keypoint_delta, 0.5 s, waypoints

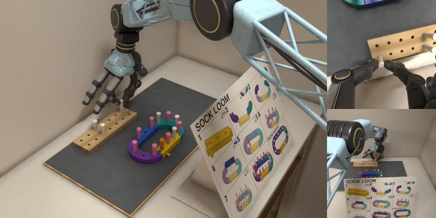R -122 746 1075, -10 99 -8, -76 -13 -64, 9, tips 0 -18 176, 30 115 165, 0 15 178, -30 115 165. Base. Camera 823, 1 59 81, 100 -2 0

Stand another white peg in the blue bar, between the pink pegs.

R521466472492499494503501511t500507498i500484510m500489496r500485510 B501500500
